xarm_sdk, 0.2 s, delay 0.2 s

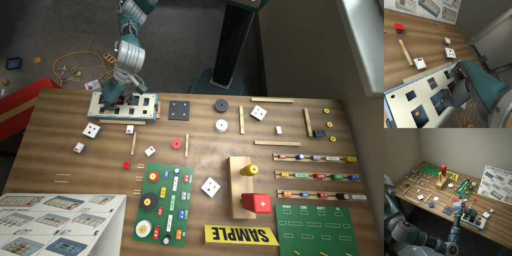R 598 -262 44, 1 -1 -100, 81 -58 1, 22, tips 16 21 107, 17 72 108, 7 45 63, -10 43 57, -22 42 52. Base. Camera 776 104 667, -30 -12 -95, -39 92 1
arm.set_servo_cartesian([598.5, -262.5, 44.3, 179.2, 0.1, 54.4])
arm.set_gripper_position(194)
arm.move_thumb(16.3, 21.4, 106.9)
arm.move_index(16.5, 72.0, 108.1)
arm.move_middle(6.5, 44.6, 63.5)
arm.move_ring(-10.0, 42.8, 56.6)
arm.move_little(-22.2, 41.7, 51.5)
base.move(0.0, 0.0, 0.0)

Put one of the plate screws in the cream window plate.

arm.set_servo_cartesian([580.1, -225.6, 61.2, 178.9, -0.6, 70.5])
arm.set_gripper_position(125)
arm.move_thumb(17.3, 26.4, 106.9)
arm.move_index(17.5, 67.0, 108.1)
arm.move_middle(6.5, 43.5, 74.5)
arm.move_ring(-10.0, 39.8, 66.6)
arm.move_little(-21.2, 38.7, 59.5)
base.move(0.1, -0.1, 0.0)
